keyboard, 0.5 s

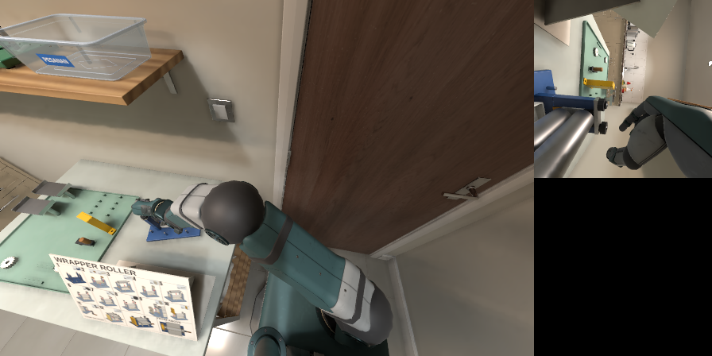R -460 616 349, -37 58 73, -93 -27 -26, 20, tips 15 22 124, 15 72 126, 6 43 74. Base. Camera 803, 0 80 60, 100 0 0

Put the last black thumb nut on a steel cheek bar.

> a7 f5 s19 i19 q5 j3
